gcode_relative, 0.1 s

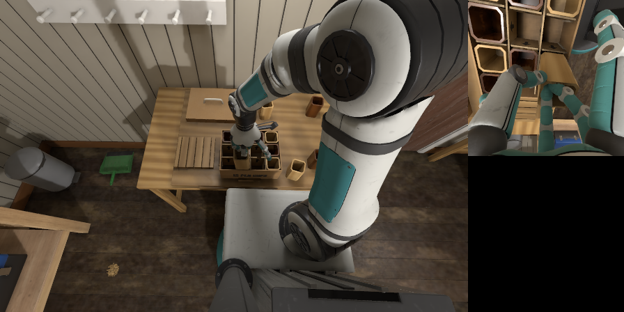R 360 156 202, -8 -8 -99, -72 69 0, 6, tips 0 -11 145, 90 -29 145, 6 10 144, -5 9 145, -95 -31 143. Base. Camera 2 190 902, 42 2 -91, 4 -100 0

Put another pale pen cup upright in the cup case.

G91 G1 X-0.1 Y-2.7 Z-3.0 A1.4 B-0.2 C0.0 S0.0
